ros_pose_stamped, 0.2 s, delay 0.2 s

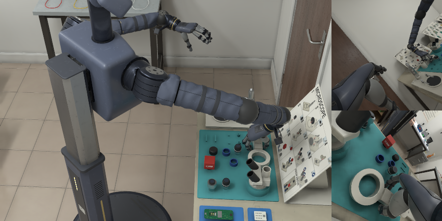R 506 -381 806, 27 2 -96, -66 73 -17, 49, tips 15 15 124, 24 79 125, 6 79 125, -10 40 66, -21 39 60. L 629 108 1031, 22 -61 -76, -19 74 -65, 96, tips 15 12 123, 21 -106 124, 4 -106 125, -13 -107 122, -28 -104 102. Base. Camera -678 -1184 2255, 48 57 -66, 75 -66 -3
right_pose: {position: {x: 0.5062, y: -0.3809, z: 0.8061}, orientation: {x: -0.364, y: 0.922, z: -0.042, w: 0.128}}
right_gripper: {position: 0.0495}
right_thumb: {thumb_x: 0.0151, thumb_y: 0.0146, thumb_z: 0.1244}
right_index: {index_x: 0.0236, index_y: 0.0793, index_z: 0.1254}
right_middle: {middle_x: 0.0064, middle_y: 0.0789, middle_z: 0.1251}
right_ring: {ring_x: -0.0097, ring_y: 0.0402, ring_z: 0.0662}
right_little: {little_x: -0.0213, little_y: 0.0392, little_z: 0.0600}
left_pose: {position: {x: 0.6291, y: 0.1083, z: 1.0307}, orientation: {x: -0.131, y: 0.930, z: -0.337, w: 0.072}}
left_gripper: {position: 0.0960}
left_thumb: {thumb_x: 0.0151, thumb_y: 0.0120, thumb_z: 0.1231}
left_index: {index_x: 0.0211, index_y: -0.1057, index_z: 0.1242}
left_middle: {middle_x: 0.0040, middle_y: -0.1062, middle_z: 0.1253}
left_ring: {ring_x: -0.0125, ring_y: -0.1069, ring_z: 0.1215}
left_little: {little_x: -0.0281, little_y: -0.1044, little_z: 0.1022}
base: {forward: 0.0000, left: 0.0000, turn_left: 0.000}

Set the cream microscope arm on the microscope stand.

right_pose: {position: {x: 0.5065, y: -0.3809, z: 0.8066}, orientation: {x: -0.364, y: 0.922, z: -0.043, w: 0.129}}
right_gripper: {position: 0.0394}
right_thumb: {thumb_x: 0.0151, thumb_y: 0.0191, thumb_z: 0.1244}
right_index: {index_x: 0.0236, index_y: 0.0748, index_z: 0.1255}
right_middle: {middle_x: 0.0064, middle_y: 0.0735, middle_z: 0.1251}
right_ring: {ring_x: -0.0098, ring_y: 0.0402, ring_z: 0.0655}
right_little: {little_x: -0.0206, little_y: 0.0392, little_z: 0.0593}
left_pose: {position: {x: 0.6291, y: 0.1084, z: 1.0306}, orientation: {x: -0.131, y: 0.930, z: -0.337, w: 0.072}}
